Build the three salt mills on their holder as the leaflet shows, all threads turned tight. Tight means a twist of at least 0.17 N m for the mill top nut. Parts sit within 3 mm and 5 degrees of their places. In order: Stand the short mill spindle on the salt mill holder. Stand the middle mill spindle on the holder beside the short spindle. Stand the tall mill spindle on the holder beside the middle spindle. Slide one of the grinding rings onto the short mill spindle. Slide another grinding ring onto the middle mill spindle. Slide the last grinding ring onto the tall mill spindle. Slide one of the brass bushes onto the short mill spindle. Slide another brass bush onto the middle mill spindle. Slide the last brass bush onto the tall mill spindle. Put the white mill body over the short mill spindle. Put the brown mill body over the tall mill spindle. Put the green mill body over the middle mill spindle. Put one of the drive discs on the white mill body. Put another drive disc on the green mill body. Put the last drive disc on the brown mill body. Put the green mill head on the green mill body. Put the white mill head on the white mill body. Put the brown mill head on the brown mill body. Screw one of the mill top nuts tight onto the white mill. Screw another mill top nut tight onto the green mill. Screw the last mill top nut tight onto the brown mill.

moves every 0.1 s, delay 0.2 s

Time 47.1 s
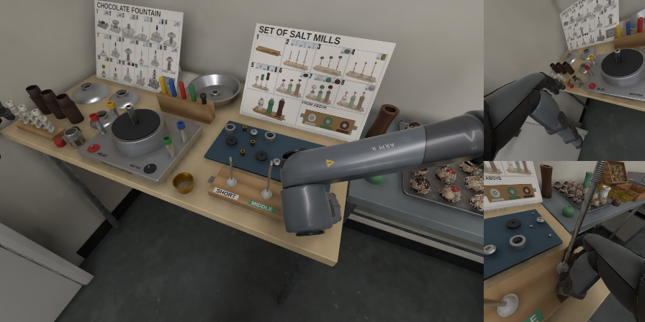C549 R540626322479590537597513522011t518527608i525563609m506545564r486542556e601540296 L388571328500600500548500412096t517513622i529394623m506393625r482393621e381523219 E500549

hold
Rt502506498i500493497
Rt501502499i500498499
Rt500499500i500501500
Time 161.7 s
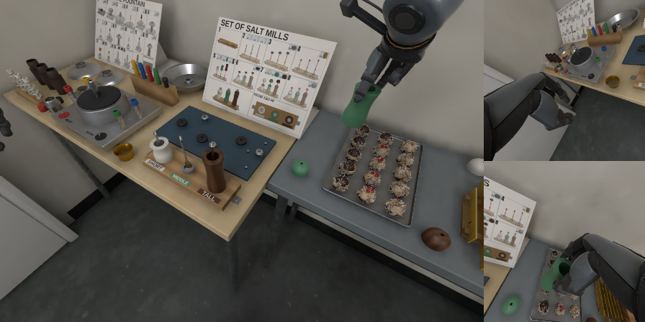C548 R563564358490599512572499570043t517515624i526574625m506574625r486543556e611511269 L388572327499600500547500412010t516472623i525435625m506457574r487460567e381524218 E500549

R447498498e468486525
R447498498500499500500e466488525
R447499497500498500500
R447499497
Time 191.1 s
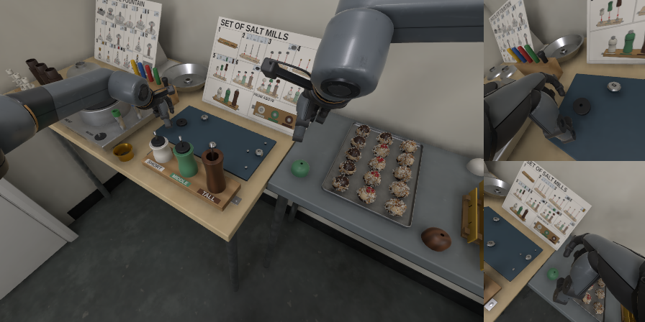C548 R533576341487599505539500592029t517515608i527577609m506544574r487540567e604507276 L439624407523597504525498403028t517484608i527423609m506457575r487460567e405554300 E500549

R554500492499502497500
R553499491498502497500
R552498490498502497500
R552498491499502497500
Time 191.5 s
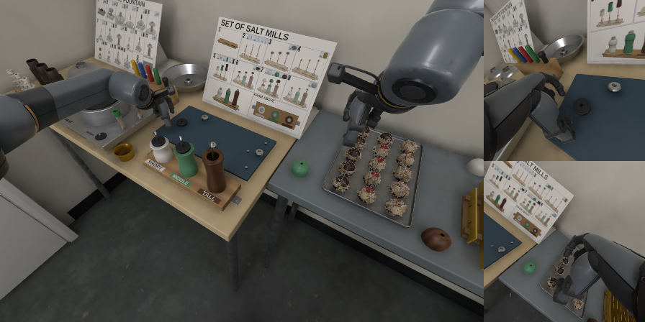C548 R556576337491600504542500591029t517515608i527577609m506544574r487540567e618515258 L439624407523597504525498403028t517484608i527423609m506457575r487460567e405554300 E500549

R553499491499502497500
R553498491499502497500
R553497491499502497500e503523465
R552496491499502498500e501524469
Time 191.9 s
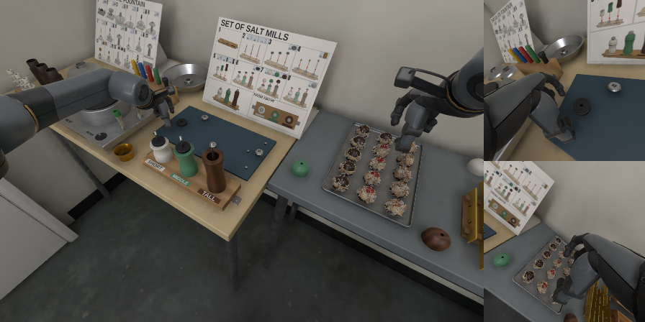C548 R579575333495600503544500590029t517515608i527577609m506544574r487540567e624526239 L439624407523597504525498403028t517484608i527423609m506457575r487460567e405554300 E500549

R552493492499502498500
R550492492499502497500
R542493493499502497500
R532495494
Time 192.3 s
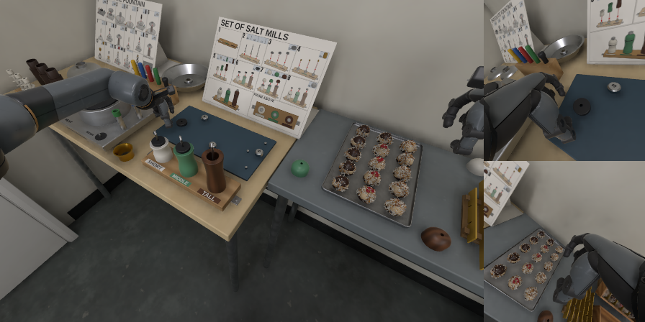C548 R602573330498600502546500589029t517515608i527577609m506544574r487540567e624535225 L439624407523597504525498403028t517484608i527423609m506457575r487460567e405554300 E500549

R517497497500501499500
hold
hold
R500500500
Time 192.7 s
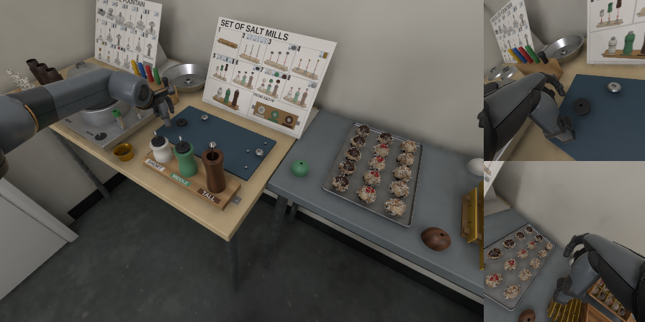C548 R614571328500600501548499588029t517515608i527577609m506544574r487540567e623538220 L439624407523597504525498403028t517484608i527423609m506457575r487460567e405554300 E500549

R500500500
Re501505500 L501500500
L507502500
L513504501500499500500
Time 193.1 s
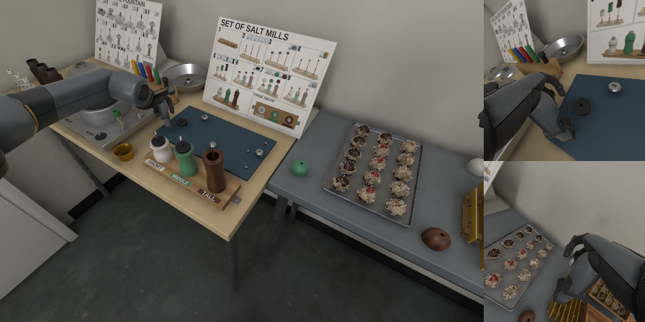C548 R614571328500600501548499588029t517515608i527577609m506544574r487540567e623537220 L439624407523597504525498403028t517484608i527423609m506457575r487460567e405554300 E500549

L516506502
L516507502
L511509501
L505509500500500499500
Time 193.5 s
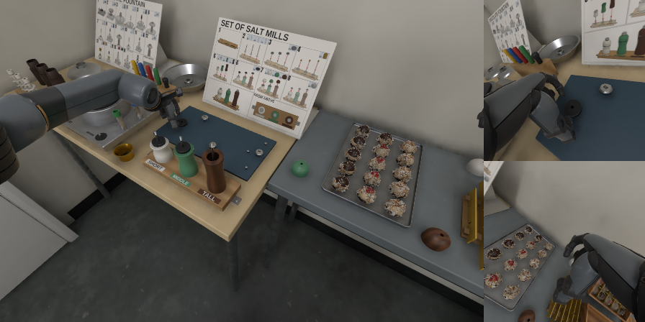C548 R614571328500600501548499588029t517515608i527577609m506544574r487540567e624539220 L445626407523597505526498403028t517484608i527423609m506457575r487460567e408554302 E500549

L501506499
L500502500500500500500
hold
hold
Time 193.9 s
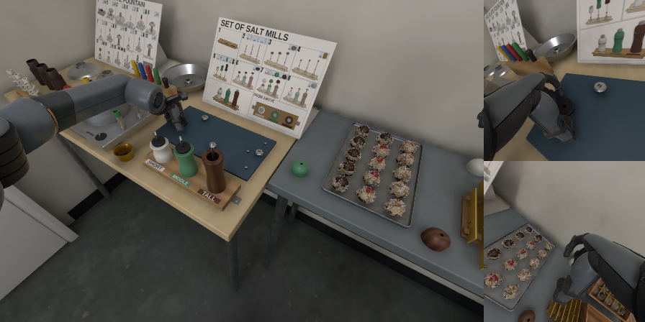C548 R614571328500600501548499588029t517515608i527577609m506544574r487540567e624539220 L447629407524597504526498403028t517484608i527423609m506457575r487460567e410556303 E500549

Lt500497500i500503500
Lt500495500i500505500
hold
Lt500496500i500505500
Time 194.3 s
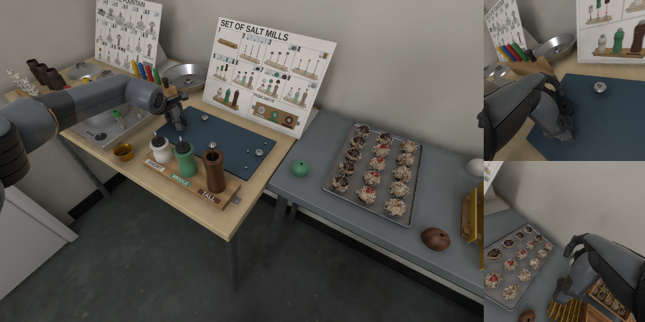C548 R614571328500600501548499588029t517515608i527577609m506544574r487540567e623539220 L447629408523597504526498403026t517483608i527425609m506457575r487460567e410556303 E500549

Li500505500
Lt500498500i500505500
Li500500501
Lt500500499i500501499m500500499r500500499
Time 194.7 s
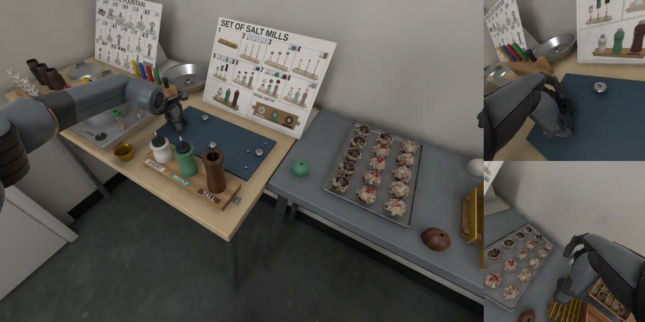C548 R614571328500600501548499588029t517515608i527577609m506544574r487540567e624539220 L447629408523597505526498403019t518479608i526430609m506457575r487460567e410556303 E500549

L500499499t500498499i500503499m500500497r500500497
L500490499
L502479498t500496499i500504499m500500497r500500497
L507472488500502500500t500496499i499506498m500500497r500500497
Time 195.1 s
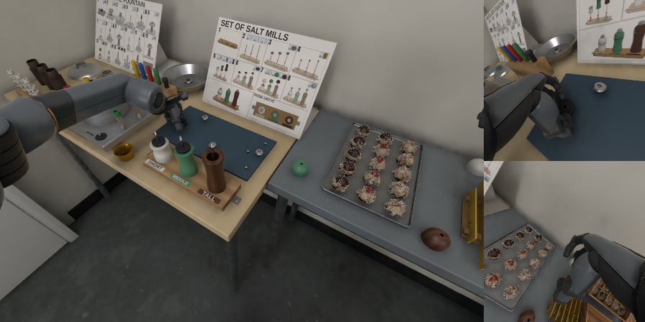C548 R614571328500600501548499588029t517515608i527577609m506544574r487540567e624539220 L447629407523597504526498403018t517478607i526431609m506456573r487460565e410556303 E500549

L513472476500504500500t501497499i500505499m500500497r500500497
L517473468500506500500i500504499m500500497r500500497
L520474463499507500500i500505498m500500497
L522475461499507500500t501496499m500500497r500499498
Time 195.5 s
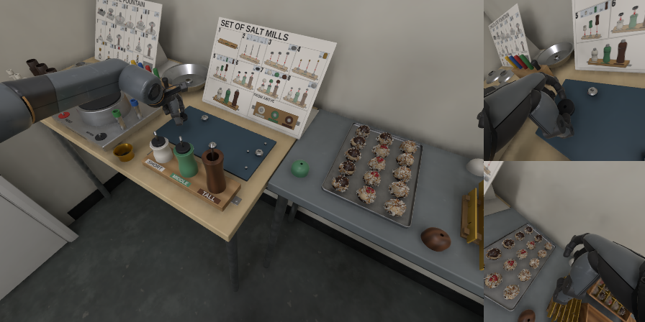C548 R614571328500600501548499588029t517515608i527577609m506544574r487540567e624539220 L451617400523597504523499403017t517478608i526431609m506456570r487460562e404549300 E500549

L522475461499507500500i499506498m500500497r500499498
L522474461499507500500t501495498i500507497r500499498
L521475460499507500500t501494498m500499498r500499498
L521475460499507499500m500499498r500499498
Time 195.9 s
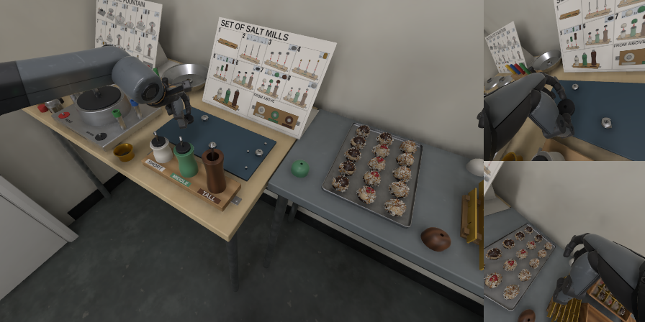C548 R614571328500600501548499588029t517515608i527577609m506544574r487540567e624539220 L460607384523597501513498401017t517478608i526431609m506456566r487459559e396540293 E500549

L522475461499507499500e492483486
L522474461499507500500
L522475461499507500500
L522475461499507500500
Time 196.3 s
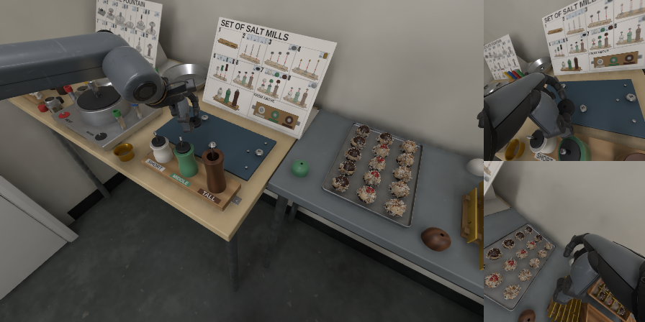C548 R614571328500600501548499588029t517515608i527577609m506544574r487540567e624539220 L469596367524597499503498400018t517478608i526431609m506455564r486458557e392533286 E500549

L522475461500507500500
L521475461500507500500
L520478463499506500500
L515490473499505500500
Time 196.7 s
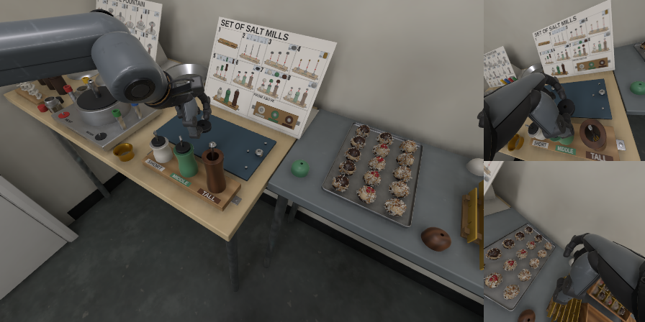C548 R614571328500600501548499588029t517515608i527577609m506544574r487540567e624539220 L478585349523597497493499400018t517478608i526431609m506455564r486458557e389527281 E500549

L509503484
L504506493t501495498
L501503499499501500500t501497499i500505498
Lt501498499i500504498m500500502r500500501
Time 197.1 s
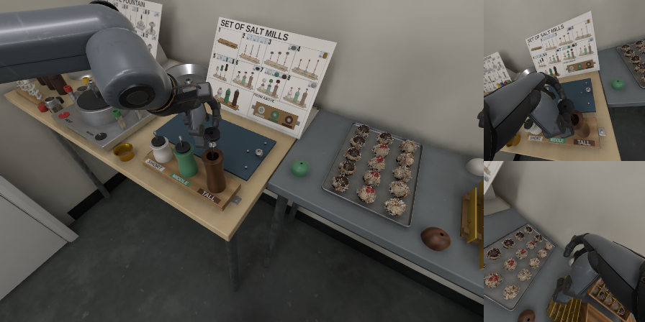C548 R614571328500600501548499588029t517515608i527577609m506544574r487540567e623539221 L484582339523597495487498401018t517478608i526431609m506455564r486458557e388525279 E500549

Lr500501502
Lm500500503
L499505500r500501502
L498509500
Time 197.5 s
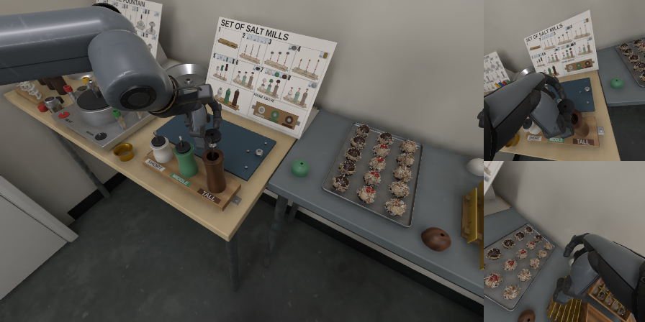C548 R614571328500600501548499588029t517515608i527577609m506544574r487540567e624539220 L484582339523597494486498401018t517478608i526431609m506455565r487458558e389526279 E500549

L498510500
L499508499
L500505499
hold
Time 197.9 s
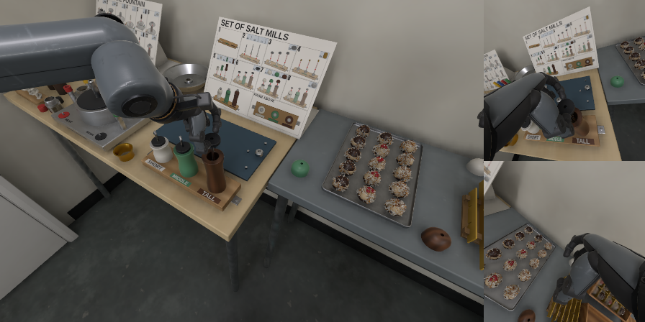C548 R614571328500600501548499588029t517515608i527577609m506544574r487540567e624539220 L483586339523597494486497401018t517478608i526431609m506455567r487459560e388527279 E500549

hold
hold
L500513500
L500525500e502504505
L500526500
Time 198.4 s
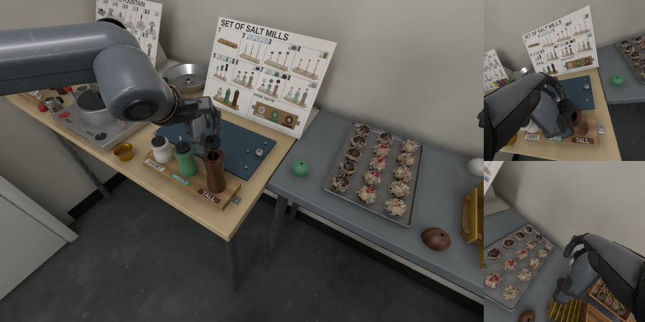C548 R614571328500600501548499588029t517515608i527577609m506544574r487540567e624539220 L483587339523597494486497401018t517478608i526431609m506455567r487459560e388527279 E500549

L500519500
L500510500
hold
L500501500
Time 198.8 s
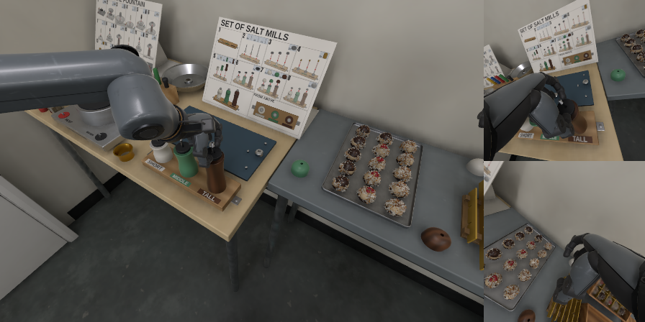C548 R614571328500600501548499588029t517515608i527577609m506544574r487540567e624539220 L483597339523597494486497401018t517478608i526431609m506455567r487459560e389529281 E500549

hold
Li500503499
Lt500499500i500501500
Lt500501500i500499500
Lt500502500
Lt500503500i500498500
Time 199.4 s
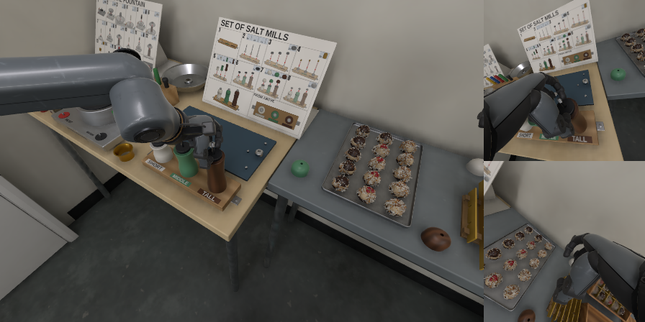C548 R614571328500600501548499588029t517515608i527577609m506544574r487540567e624539220 L483597339523597494486498401018t518478608i526431609m506455567r487459560e389530282 E500549

Lt500503500i500497500
Lt500505500i501493500m500500501r500500501
Lm500501504r500501504
Lm500500505r500501505
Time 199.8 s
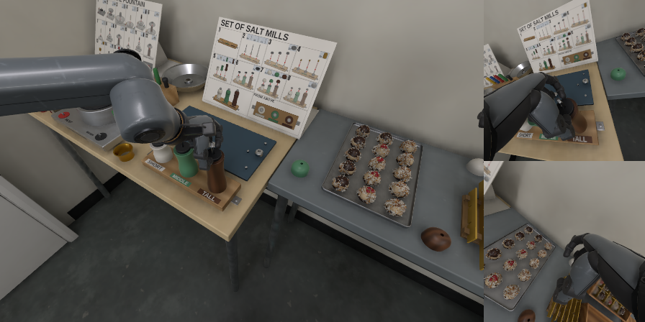C548 R614571328500600501548499588029t517515608i527577609m506544574r487540567e624539220 L483597339523597494486497401023t517481608i526428609m506455567r487459560e389530282 E500549

Lm500500505r500501505
Lm500500504
Lr500500502
hold
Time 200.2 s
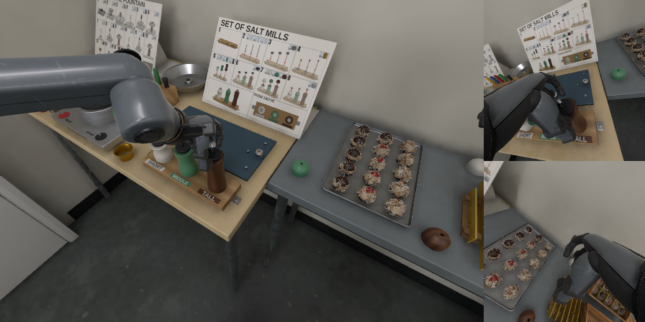C548 R614571328500600501548499588029t517515608i527577609m506544574r487540567e624539220 L483597339523597494486498401028t517484608i527423609m506456572r487460565e389530282 E500549

L500499500m500500501
L500497500
L500487500
L500477500
L500471499
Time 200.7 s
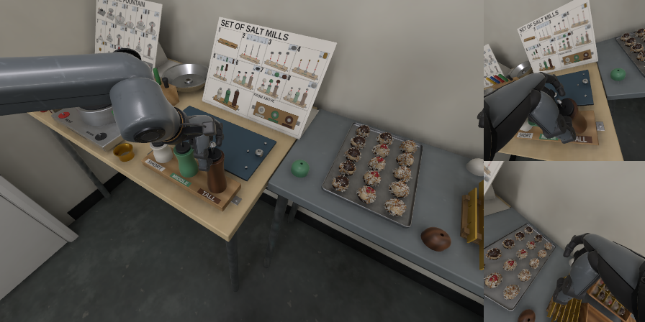C548 R614571328500600501548499588029t517515608i527577609m506544574r487540567e624539220 L483597339523597494486498401028t517484608i527423609m506456575r487460566e389529282 E500549

L500471499
L500482500
hold
hold
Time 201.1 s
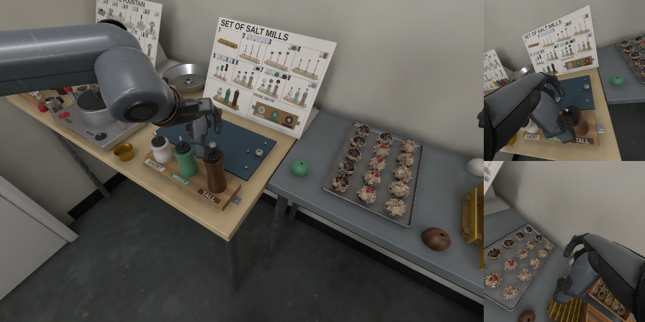C548 R614571328500600501548499588029t517515608i527577609m506544574r487540567e624539220 L483586339523597495486498401028t517484608i527423609m506456575r487460566e389526279 E500549

L500500500
hold
Lt500501503i500497505m500500504
Lt500508511i501488513m500498520
Lt499519515i502478514m500477541
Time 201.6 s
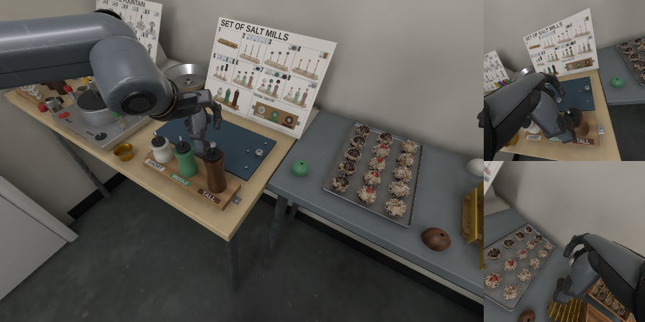C548 R614571328500600501548499588029t517515608i527577609m506544574r487540567e624539220 L483584339523597494486498401028t517484608i527423609m506456575r487460566e389526279 E500549

Lt500525510i502476508m500445544
Lm500446529
Lm500459508
Lm500482500
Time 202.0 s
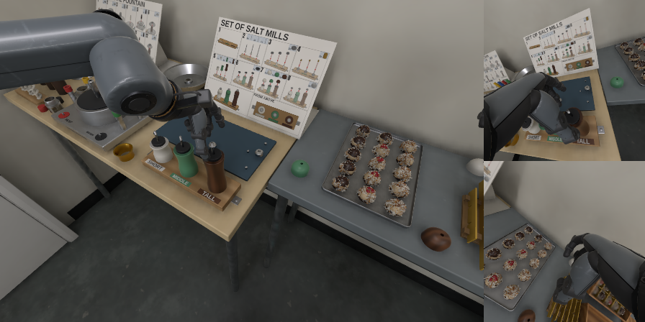C548 R614571328500600501548499588029t517515608i527577609m506544574r487540567e624539220 L483584339523597494486498401080t517506623i529397624m506422623r487460566e388526279 E500549

Lt500502500m500492499
Lt500502500
hold
L501500501t500491502i500502501m500502500
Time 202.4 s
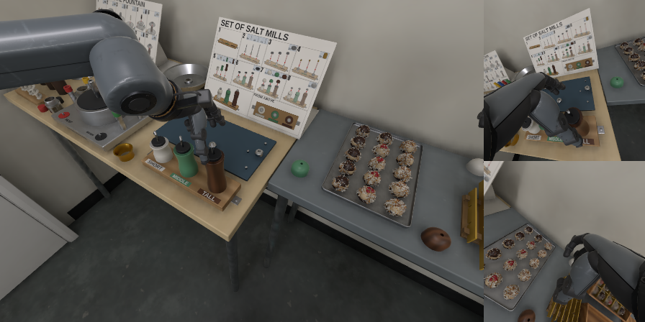C548 R614571328500600501548499588029t517515608i527577609m506544574r487540567e624539220 L483584339523597494486498401096t517512622i529394624m506394625r487460566e388526279 E500549

L511499504t500489502i499508501m500508500
L523498508501501501500i499511501m500512500
L536497512501501503500t500490500i499512500m500512500
L545497515501501504500t500490500i499511500m500512500e539495537
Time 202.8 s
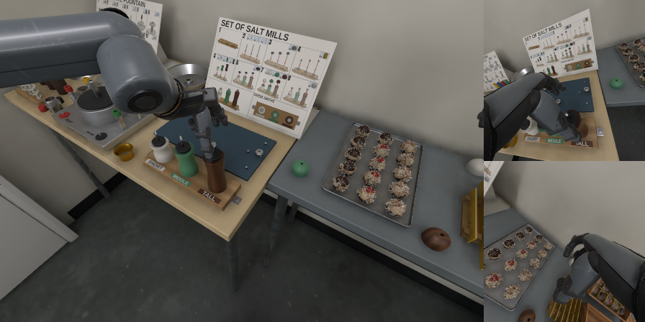C548 R614571328500600501548499588029t517515608i527577609m506544574r487540567e624539221 L487584340523597494486498401088t517504624i528400625m506398625r487460566e390526281 E500549

L549499517501502503500t500491500i500505500m500510500e545495536
L548500517501502503500t500497500i500503500m500503500
L547501516501502503500t500498500i500502500m500501500
L547504516502502503500i500501500m500501500
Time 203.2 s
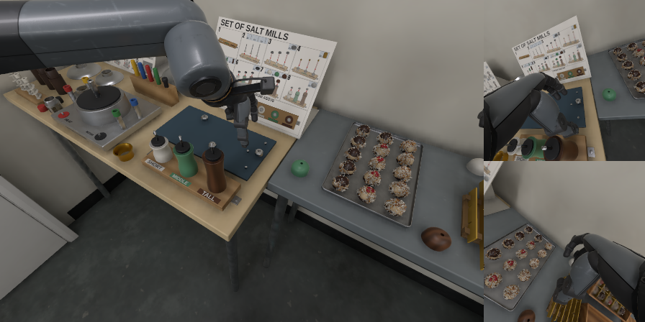C548 R614571328500600501548499588029t517515608i527577609m506544574r487540567e623539220 L505583347517598495484498401065t517493624i527411625m506413625r487460566e405524296 E500549

L547508516502502503500t500495500i500502500m500504500r500500499
L546513515501502503500t500501500i500501500m500501500r500500501
L540521513501501503500t500497500i500503500m500502500r500500499
L532529510502501502500t500501500i500502500m500500499r500500501
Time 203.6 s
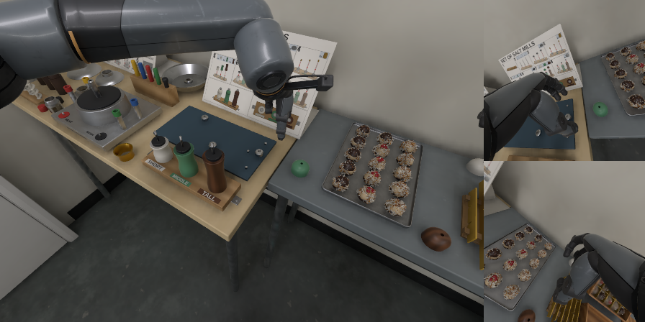C548 R614571328500600501548499588029t517515608i527577609m506544574r487540567e624539220 L526586354512599496481498402061t517491624i527413625m506415625r487460566e427526307 E500549

L521536506i500501500m500501500
L512540503
L506541501
L504541500
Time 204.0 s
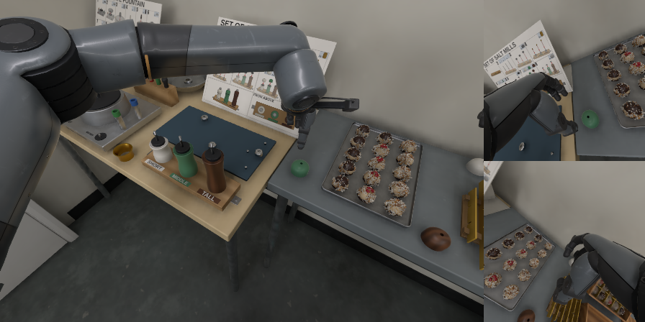C548 R614571328500600501548499588029t517515608i527577609m506544574r487540567e623539220 L538599358509600497479499402060t517491624i527415625m506415624r487460567e443532311 E500549

L503536499
L502528499500500500500
L501516499
hold
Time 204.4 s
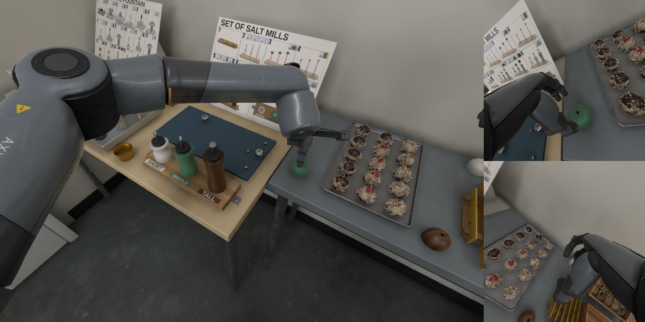C548 R614571328500600501548499588029t517515608i527577609m506544574r487540567e623539220 L540615358509600497479499402060t517491624i527415625m506415625r487460567e448540312 E500549

hold
hold
L504507499
L508514498
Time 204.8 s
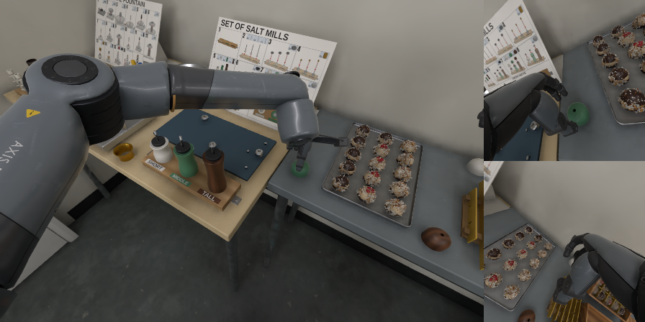C548 R614571328500600501548499588029t517515608i527577609m506544574r487540567e624539220 L540618358509600497479499402060t517491624i527415625m506415625r487460567e449542313 E500549

L507517498
L504515499
L502515499
L500514500
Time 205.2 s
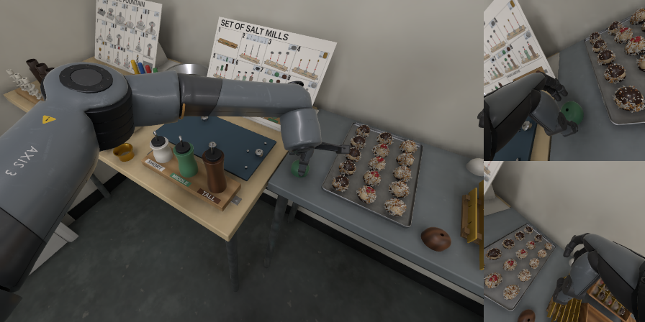C548 R614571328500600501548499588029t517515608i527577609m506544574r487540567e623539220 L543624357509600497479499402060t517491624i527415625m506415625r487460567e451544312 E500549

L500509499
hold
hold
hold
